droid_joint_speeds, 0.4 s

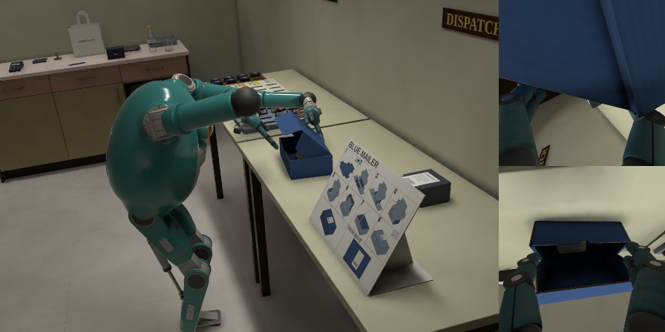R joints 116 55 -85 139 61 -76 14, 413 -28 145, 56 22 -80, -25 96 9, 126, tips 0 -74 146, 12 73 146, -12 72 147. L joints 71 45 -41 58 137 -70 -109, 609 81 113, 1 -96 -27, 43 25 -87, 110, tips 0 64 146, 12 -63 147, -12 -63 147. Torso joints 448. Base. Camera 364 -1896 879, -2 91 -41, 100 -2 -9

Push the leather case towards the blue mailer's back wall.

[-0.26, 0.04, -0.14, 0.05, -0.78, 0.06, 0.09, 0.00, 0.000, 0.000, 0.000, 0.000, 0.000, 0.000, 0.000, 0.000, 0.000, 0.00, 0.00, 0.00, 0.00, 0.00, 0.00, 0.00, 0.12, 0.000, 0.000, 0.000, 0.000, 0.000, 0.000, 0.000, 0.000, 0.000, 0.000, 0.000, 0.000, 0.000]
